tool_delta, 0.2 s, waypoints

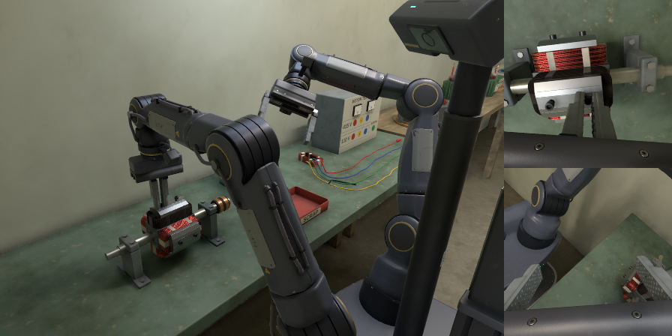R 77 269 820, -26 60 -76, -93 -37 2, 110. L -217 431 758, 0 100 0, -84 0 -55, 8. Base. Camera 599, 0 41 91, 100 -1 0

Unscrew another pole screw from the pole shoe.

R500500500500500500500 L500501500500500440492 B500500500
